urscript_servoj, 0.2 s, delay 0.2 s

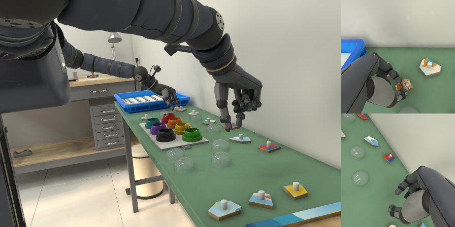R joints 107 82 -115 122 75 -47 20, 471 -309 138, 0 0 -100, 91 42 0, 12, tips 15 28 124, 15 66 125, 7 44 74, -10 41 66, -21 39 60. L joints 39 76 -59 99 52 -33 73, 561 406 36, 20 -40 -89, -89 -45 0, 5, tips 16 -33 125, 15 -61 126, 7 -44 69, -10 -41 61, -22 -40 55. Torso joints 665. Base. Camera 179 -829 301, 27 94 -22, 95 -30 -8
servoj([1.8725, 1.4275, -2.0068, 2.1328, 1.3172, -0.8181, 0.3577]) # right
rq_move(223) # right
set_thumb([0.015, 0.028, 0.124]) # right
set_index([0.015, 0.066, 0.125]) # right
set_middle([0.007, 0.044, 0.074]) # right
set_ring([-0.010, 0.041, 0.066]) # right
set_little([-0.021, 0.039, 0.060]) # right
servoj([0.6838, 1.3218, -1.0264, 1.7276, 0.9038, -0.5736, 1.2824]) # left
rq_move(242) # left
set_thumb([0.016, -0.033, 0.125]) # left
set_index([0.015, -0.061, 0.126]) # left
set_middle([0.007, -0.044, 0.069]) # left
set_ring([-0.010, -0.041, 0.061]) # left
set_little([-0.022, -0.040, 0.055]) # left
set_torso([0.665])
set_base([0.000, 0.000, 0.0000])

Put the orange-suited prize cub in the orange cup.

servoj([1.8742, 1.4267, -2.0057, 2.1319, 1.3202, -0.8202, 0.3565]) # right
rq_move(221) # right
set_thumb([0.015, 0.028, 0.125]) # right
set_ring([-0.010, 0.041, 0.067]) # right
servoj([0.8519, 1.1913, -1.0489, 1.9907, 0.7089, -1.1619, 1.3847]) # left
rq_move(255) # left
set_thumb([0.016, -0.038, 0.123]) # left
set_index([0.016, -0.055, 0.124]) # left
set_middle([0.006, -0.043, 0.069]) # left
set_ring([-0.010, -0.041, 0.060]) # left
set_little([-0.021, -0.040, 0.056]) # left
set_torso([0.664])
set_base([0.000, 0.000, -0.0001])
